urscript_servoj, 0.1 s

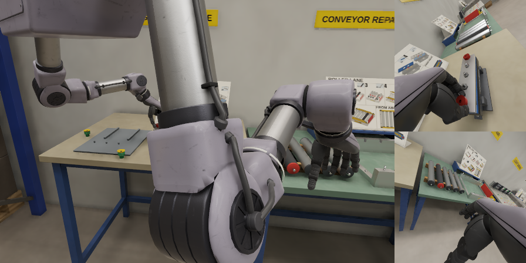R joints -15 22 125 14 -71 13, 400 -340 167, 0 0 -100, 100 0 0, 96, tips 15 -12 123, 26 105 124, 5 106 125, -16 106 122, -40 102 103. L joints -4 30 102 41 -61 -18, 455 388 104, -1 1 -100, -93 37 1, 18, tips 16 -29 124, 22 -62 125, 5 -63 125, -12 -43 56, -28 -40 51. Torso joints 633. Base. Camera -161 -480 444, 67 66 -33, 71 -70 2
servoj([-0.2638, 0.3827, 2.1760, 0.2509, -1.2365, 0.2233]) # right
rq_move(0) # right
set_thumb([0.015, -0.012, 0.123]) # right
set_index([0.026, 0.105, 0.124]) # right
set_middle([0.005, 0.106, 0.125]) # right
set_ring([-0.016, 0.106, 0.122]) # right
set_little([-0.040, 0.102, 0.103]) # right
servoj([-0.0760, 0.5257, 1.7770, 0.7122, -1.0614, -0.3207]) # left
rq_move(206) # left
set_thumb([0.016, -0.029, 0.124]) # left
set_index([0.022, -0.062, 0.125]) # left
set_middle([0.005, -0.063, 0.125]) # left
set_ring([-0.012, -0.043, 0.056]) # left
set_little([-0.028, -0.040, 0.051]) # left
set_torso([0.633])
set_base([0.000, 0.000, 0.0000])

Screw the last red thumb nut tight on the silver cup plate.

servoj([-0.2629, 0.3815, 2.1763, 0.2494, -1.2376, 0.2226]) # right
servoj([0.0515, 0.6041, 1.6257, 1.1057, -1.2455, -0.9087]) # left
rq_move(245) # left
set_thumb([0.016, -0.048, 0.118]) # left
set_index([0.021, -0.051, 0.121]) # left
set_middle([0.005, -0.054, 0.121]) # left
set_ring([-0.012, -0.042, 0.056]) # left
set_little([-0.027, -0.040, 0.051]) # left
set_base([0.000, 0.000, -0.0001])
